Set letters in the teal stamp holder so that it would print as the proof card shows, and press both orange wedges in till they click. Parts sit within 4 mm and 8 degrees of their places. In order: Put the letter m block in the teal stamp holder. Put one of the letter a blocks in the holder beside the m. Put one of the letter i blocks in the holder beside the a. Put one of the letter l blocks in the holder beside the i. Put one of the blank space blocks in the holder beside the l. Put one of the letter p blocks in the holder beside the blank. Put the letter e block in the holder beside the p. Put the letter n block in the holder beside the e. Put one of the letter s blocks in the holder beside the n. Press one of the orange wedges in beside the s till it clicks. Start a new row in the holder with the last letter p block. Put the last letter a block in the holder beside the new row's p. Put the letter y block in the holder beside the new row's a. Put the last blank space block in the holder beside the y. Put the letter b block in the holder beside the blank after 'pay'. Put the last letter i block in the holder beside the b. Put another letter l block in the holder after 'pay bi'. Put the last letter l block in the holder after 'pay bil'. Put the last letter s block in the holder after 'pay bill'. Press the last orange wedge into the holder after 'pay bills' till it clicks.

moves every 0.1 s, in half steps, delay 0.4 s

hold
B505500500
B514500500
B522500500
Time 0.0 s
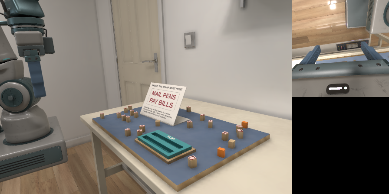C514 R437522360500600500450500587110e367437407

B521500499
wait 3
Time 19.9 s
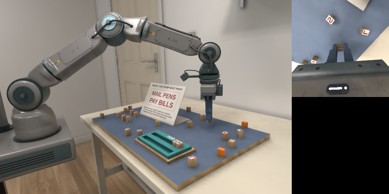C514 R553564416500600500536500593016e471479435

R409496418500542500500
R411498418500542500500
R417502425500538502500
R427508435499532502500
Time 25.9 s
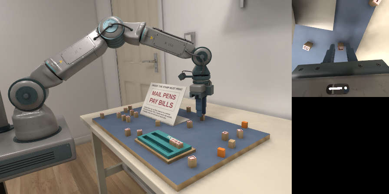C514 R552569436500600500562500579029e469481447

hold
R500496500
R500482500
R500466498
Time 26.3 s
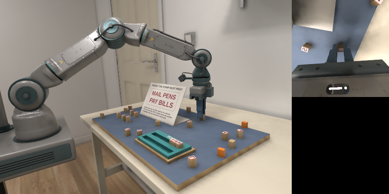C514 R552570436500600500562500579016e470481447

R494452491500502500500
R485448481500504500500
R468456458500508500500
R450468434500512500500
R435482415500514500500
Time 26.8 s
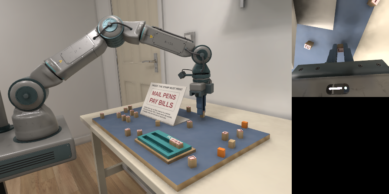C514 R552565436500600500562500579016e469480447

R429490406500516502500
R426496404499518502500
R426498404498518500500e467462475
R426498402500518500500e469464472
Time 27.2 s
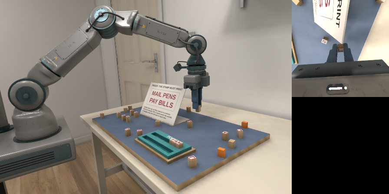C514 R544557426500600500567499574016e463471444

R426498404500516500500
R434502411500516502500
R441508423499514502500
R456516443498510500500
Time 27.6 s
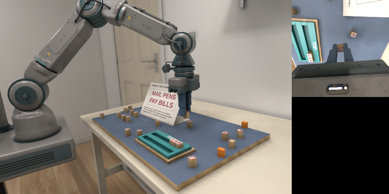C514 R528556406500600500576500565016e456461438

R470524460500506500500
R485526479500504500500
R494526493
R498516500
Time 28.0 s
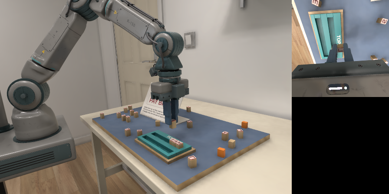C514 R515557388500600500582500557016e451456431

R500508500
hold
hold
hold
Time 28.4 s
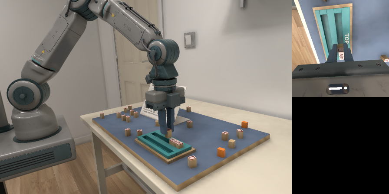C514 R512562385500600500583500555016e452456428

R500502500
R500506500
R501510498
R501510498
R501510498
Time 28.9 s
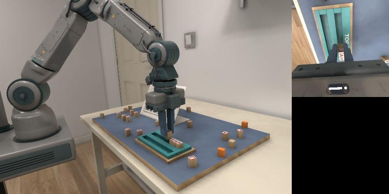C514 R512563385500600500583500555016e452457428

R501510498
R503512497
R503510497
R501510498
